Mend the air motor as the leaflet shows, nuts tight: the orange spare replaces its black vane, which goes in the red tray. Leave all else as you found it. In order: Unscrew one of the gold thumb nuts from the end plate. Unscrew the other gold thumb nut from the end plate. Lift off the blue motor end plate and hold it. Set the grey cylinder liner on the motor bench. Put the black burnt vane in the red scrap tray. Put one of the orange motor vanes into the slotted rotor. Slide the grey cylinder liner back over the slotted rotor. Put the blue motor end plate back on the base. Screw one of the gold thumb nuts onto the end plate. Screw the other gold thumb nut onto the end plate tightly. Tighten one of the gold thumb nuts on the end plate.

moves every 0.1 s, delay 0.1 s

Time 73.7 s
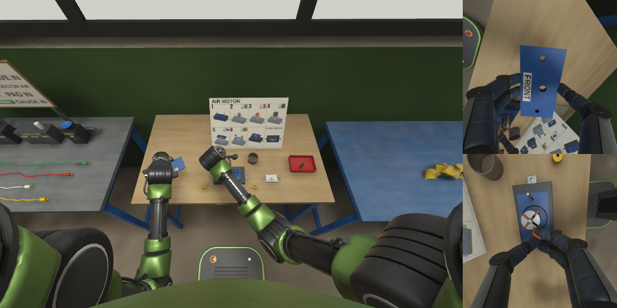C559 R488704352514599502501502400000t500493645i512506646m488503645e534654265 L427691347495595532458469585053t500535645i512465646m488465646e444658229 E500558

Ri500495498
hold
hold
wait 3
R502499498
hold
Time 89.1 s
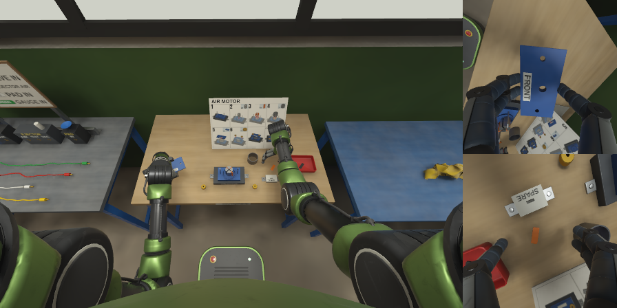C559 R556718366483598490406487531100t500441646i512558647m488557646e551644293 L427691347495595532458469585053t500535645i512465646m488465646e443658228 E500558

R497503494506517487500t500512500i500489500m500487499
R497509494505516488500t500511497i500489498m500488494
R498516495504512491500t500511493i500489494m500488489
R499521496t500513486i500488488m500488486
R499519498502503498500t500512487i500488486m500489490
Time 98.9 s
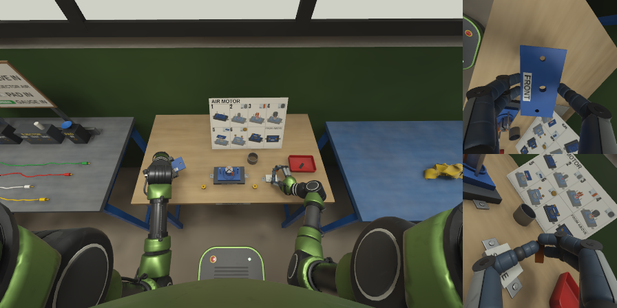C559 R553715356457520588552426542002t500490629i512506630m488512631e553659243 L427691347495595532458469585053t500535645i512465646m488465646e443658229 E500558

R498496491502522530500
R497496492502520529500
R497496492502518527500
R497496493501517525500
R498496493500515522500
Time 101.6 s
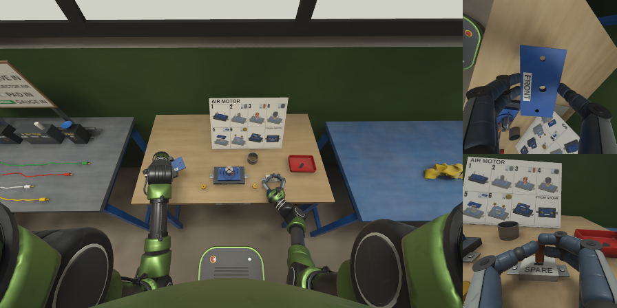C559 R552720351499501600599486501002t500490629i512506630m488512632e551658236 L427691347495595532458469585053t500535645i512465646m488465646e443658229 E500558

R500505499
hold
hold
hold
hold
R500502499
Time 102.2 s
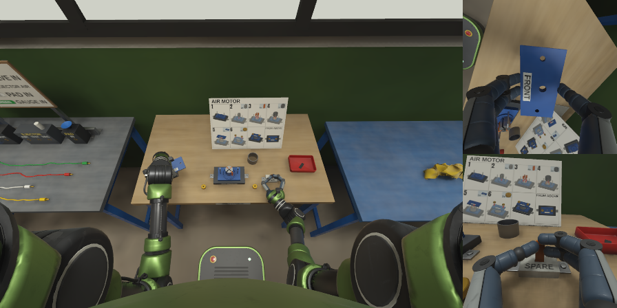C559 R552722351499501600599486501002t500490629i512506630m488512631e551659238 L427691347495595532458469585053t500535645i512465646m488465646e443658229 E500558

R500504499
R500505499
R500504499
hold
hold
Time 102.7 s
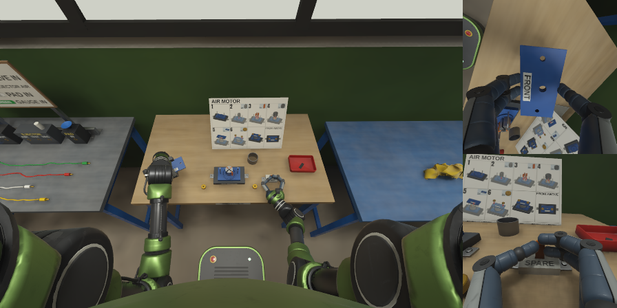C559 R552724351499501600599486501002t500490629i512506630m488512631e552659239 L427691347495595532458469585053t500535645i512465646m488465646e443658229 E500558

hold
Rt500502499m500496498
Rt500501500m500499500
Rt500499500i500501500m500501500
Rt500497500i500503500m500503500
Rt500496500i500504500m500504500
Rt500490500i500512501m500509500
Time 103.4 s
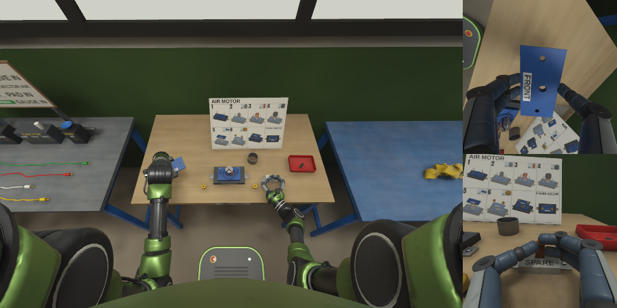C559 R552724351499501600599486501004t500489630i512507630m488513632e552659239 L427691347495595532458469585053t500535645i512465646m488465646e443658229 E500558

Rt500483500i500519501m500516499
Ri500517501m500512499
Ri500511500
hold
hold
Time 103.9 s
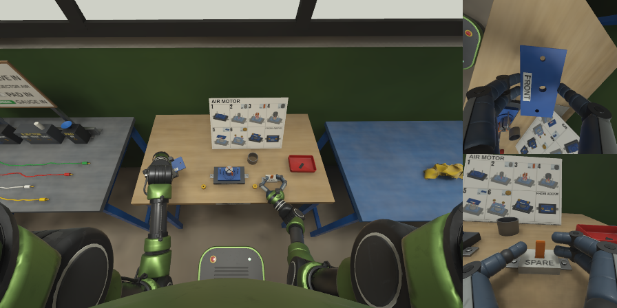C559 R552724351499501600599486501038t500472630i512526631m488528631e552659239 L427691347495595532458469585053t500535645i512465646m488465646e443658229 E500558

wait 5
R500499498
R500498492
R500496486
R500489481
R500480480
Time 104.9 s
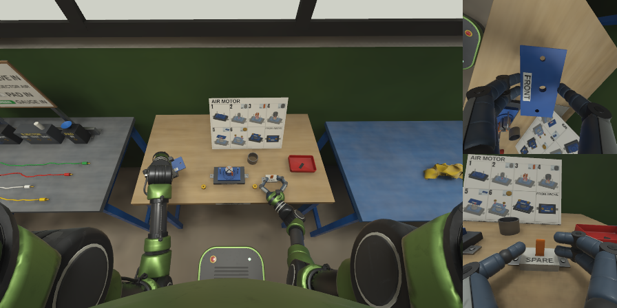C559 R552724349499501600599486501040t500471630i512528631m488528631e551659237 L427691347495595532458469585053t500535645i512465646m488465646e443658229 E500558

R500467484
R500458489
R500459494
R500467497
R500480498
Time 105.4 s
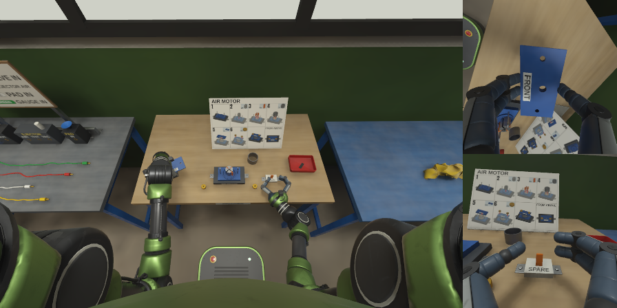C559 R552710344499501600599486501040t500471630i512528631m488528631e546657224 L427691347495595532458469585053t500535645i512465646m488465646e443658229 E500558

hold
hold
hold
R500499499
Rt500497503i500503503m500502503
Rt500486511i500513511m500513511
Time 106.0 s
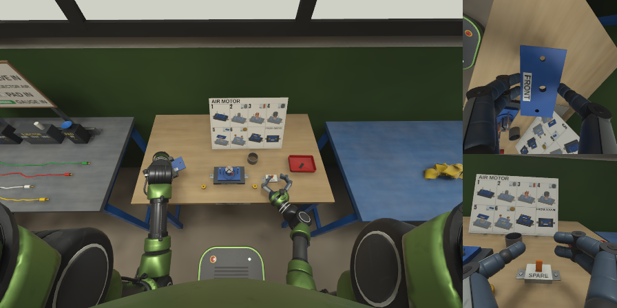C559 R552707344499501600599486501040t500471630i512528631m488528631e545656221 L427691347495595532458469585053t500535645i512465646m488465646e443658229 E500558

Rt500470516i500530516m500529516
Rt500461512i500537512m500537512
Rt500472506i500531505m500531505
hold
Rt500493499i500507499m500507499
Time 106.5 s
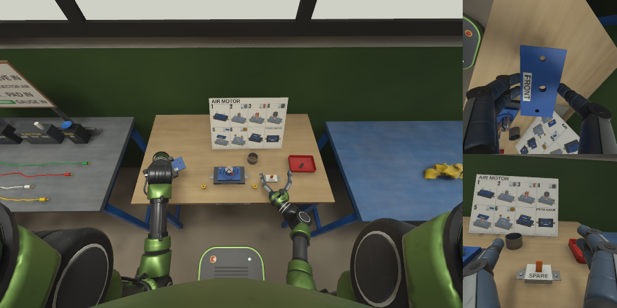C559 R552707344499501600599486501123t500430646i512570647m488570647e545656221 L427691347495595532458469585053t500535645i512465646m488465646e443658229 E500558

hold
Rt500498499i500499500m500499500
R501499499501499495500t500509500i500490500m500491500
R503499500503496487500t500512500i500487500m500488500
R505498501506493478500t500511500i500489500m500489500
R507498502507491472500t500510500i500489500m500489500
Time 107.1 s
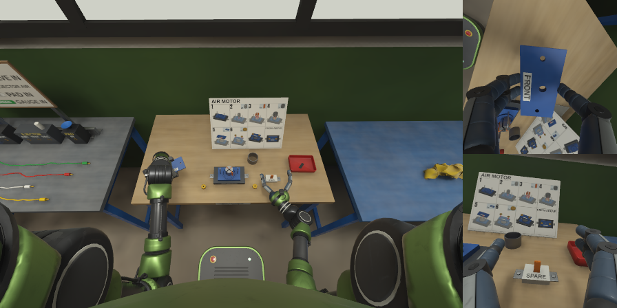C559 R552706344497499600598478503110t500435646i512562647m488563647e544656221 L427691347495595532458469585053t500535645i512465646m488465646e443658229 E500558

R508497502508488467500t500511500i500488500m500489500
R509497503509486464500t500511500i500488500m500489500
R510497503510484460500t500510500i500489500m500489500
R510497503510481457500t500511500i500488500m500489500
R509496504510478455500t500511500i500488500m500488500
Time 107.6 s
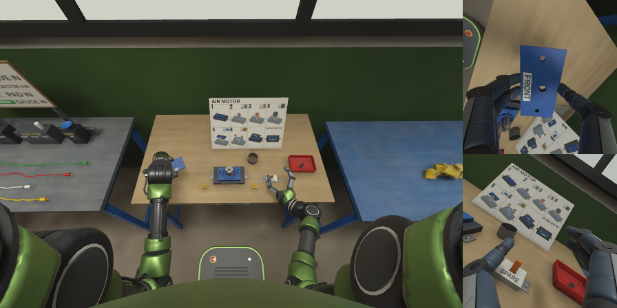C559 R555705345476493597574434514079t500451646i512546647m488547647e544657227 L427691347495595532458469585053t500535645i512465646m488465646e443658229 E500558

R509496504510475453500t500511500i500488500m500488500
R508496505511472451500t500511500i500488500m500488500
R507496505511469449500t500512500i500488500m500488500
R505495506510466448500t500512500i500488500m500488500
R502495505509464448500t500513500i500494500m500488500
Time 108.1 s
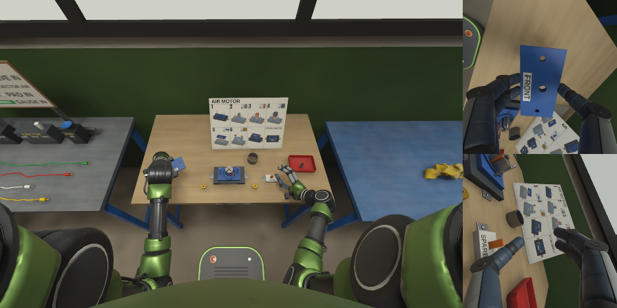C559 R557704347440508580508402516044t500468646i512528647m488530647e547658234 L427691347495595532458469585053t500535645i512465646m488465646e443658229 E500558

R500495506507462448500t500506500i500494500m500494500
R498496506506461448500t500502499i500498499m500499499
R496496506504460449500t500505498i500494499m500496499
R494497506503460451500t500502500i500499500m500499500
R492497506500461453500t500505499i500498499m500497499
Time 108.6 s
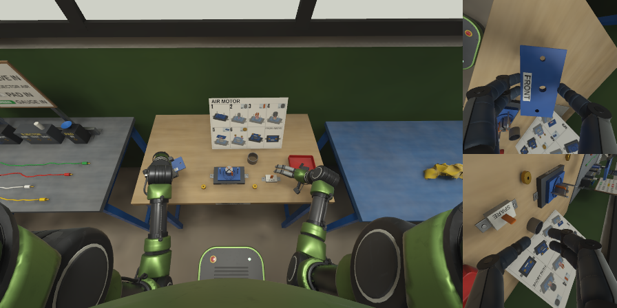C559 R556704349428554544437423490025t500478645i512520646m488521646e552659242 L427691347495595532458469585053t500535645i512465646m488465646e443658229 E500558

R490498506498462455500t500505499i500498499m500496499
R489498506497464458500t500499500i500500501m500499500
R488499505495467461500t500498501i500501501m500501501
R488499504494470464500
R488500503493473466500
